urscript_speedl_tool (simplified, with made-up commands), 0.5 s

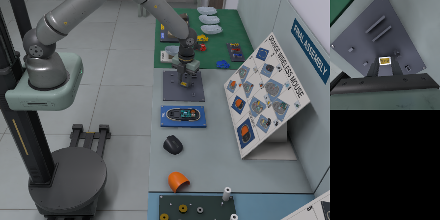R 105 825 1120, 0 100 0, 85 0 -52, 30. Base. Camera 1648, 2 66 75, 100 -2 0

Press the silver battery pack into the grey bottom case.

speedl(in_tool([-0.026, 0.010, -0.035, 0.00, 0.00, 0.14]), a=5)
rq_move(198)
set_base([0.000, 0.000, 0.000])
